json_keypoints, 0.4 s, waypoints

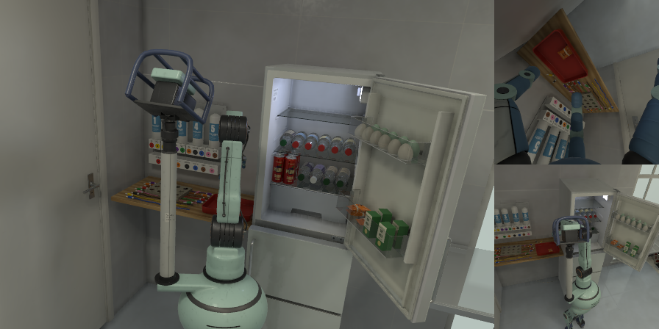R 492 -8 351, 39 2 -92, -13 99 -3, 110, tips 0 -69 147, 97 56 127, -7 4 147. Base. Camera -1221 38 925, 95 -7 -31, -5 -100 7
{"arm": {"points": [445.8, -11.1, 461.6, 500.8, -73.0, 353.0, 483.5, 56.2, 348.9], "thumb": [0.0, -68.9, 146.6], "index": [97.4, 56.3, 126.8], "middle": [-6.9, 4.3, 146.9]}, "base": [0.0, 0.0, 0.000]}

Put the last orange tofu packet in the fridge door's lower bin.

{"arm": {"points": [548.7, -8.0, 345.5, 576.9, -75.8, 230.2, 579.9, 54.9, 228.3], "thumb": [0.0, -69.0, 146.5], "index": [97.6, 56.4, 126.5], "middle": [-7.4, 4.3, 146.8]}}
